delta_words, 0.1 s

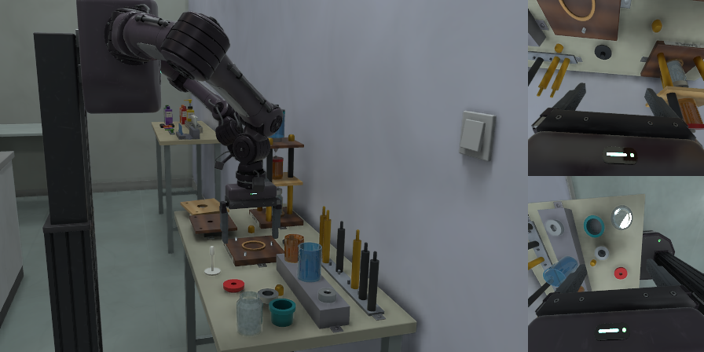R -27 404 1095, -1 100 0, -96 0 -29, 110. L 7 401 1574, 55 82 15, -26 0 96, 110. Base. Camera 602, 0 23 97, 100 -1 0

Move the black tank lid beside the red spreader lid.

R down 20 L down 19 tipaway 0 B500500500
